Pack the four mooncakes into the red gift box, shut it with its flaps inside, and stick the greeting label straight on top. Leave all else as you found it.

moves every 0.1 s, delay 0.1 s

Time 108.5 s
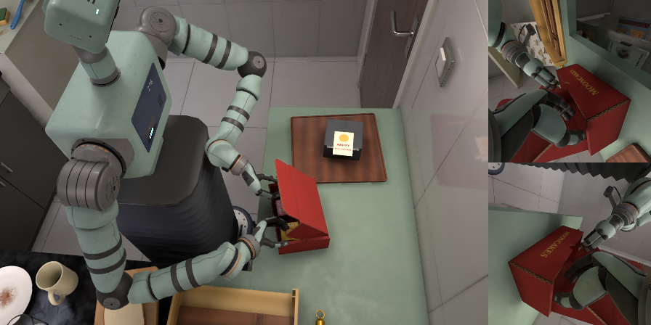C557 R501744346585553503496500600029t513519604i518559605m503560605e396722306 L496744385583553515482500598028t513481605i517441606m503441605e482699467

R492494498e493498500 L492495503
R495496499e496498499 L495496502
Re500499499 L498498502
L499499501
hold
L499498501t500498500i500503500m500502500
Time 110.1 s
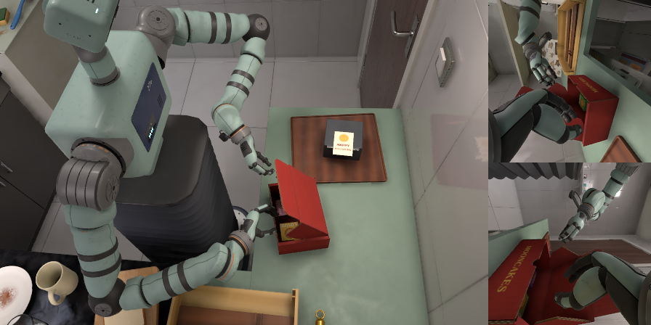C557 R494730353570566526506458590029t513519604i518559605m503560605e394719302 L494735399565576493497512599016t513474604i518447605m503444605e487677491

R494479511517502509500 L523485511495506512500
R494478511516502508500 L528486507494505512500
R495477511516502508500 L533488501494505512500
R495476511516503508500 L535490495494505512500
R496476512516503509500 L535493488493505512500
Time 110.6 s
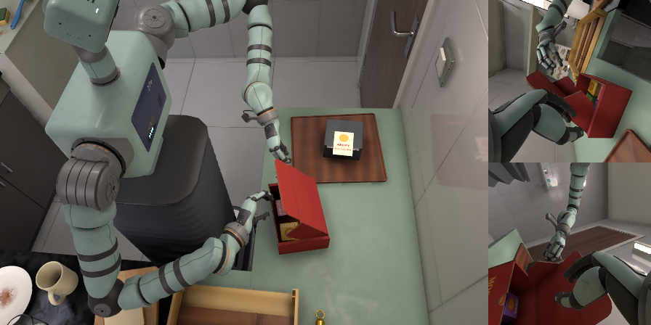C557 R491720358560568542518437575029t513519604i518559605m503560605e394719301 L508730402547586480503522598019t513477605i518445605m503445605e487663499

R497476513516503509500 L534497483493504512500
R499477513515503509500 L530501479493504512500
R500478514515503509500 L526504477493504511500
R502479515516504509500 L521509476493504511500
R505481515516504509500e509509512 L517514476493504512500
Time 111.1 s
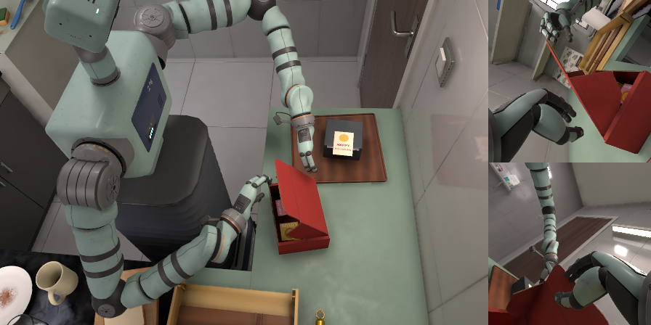C557 R490707367550563559538423551029t513519604i518559605m503560605e397719302 L526732390523590463504537593019t513477605i518445605m503445605e493661484

R507484516514504508500 L512516479494503511500
R509486517513504508500 L508517483495502509500
R509489514510503507500 L504515488496501506500
R507493510507502505500 L500511492497501504500
R503496506504502502500 L499505497
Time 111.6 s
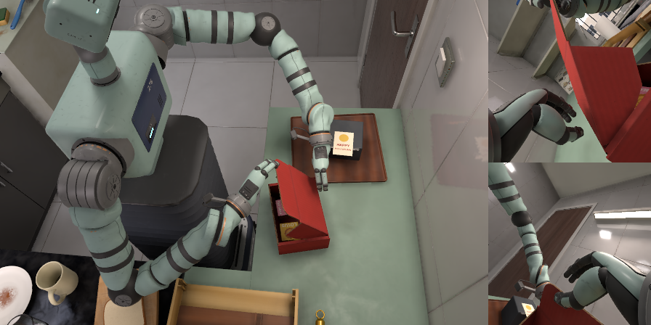C557 R494701374545557568552421532029t513519604i518559605m503560605e402724308 L530740382508589455502545589019t513477605i518445605m503445605e494670472

hold
hold
hold
R502503500499502500500t500502500i500498500m500498500 L499500500
R505507501498505500500t500505500i500495500m500495500 L499501500
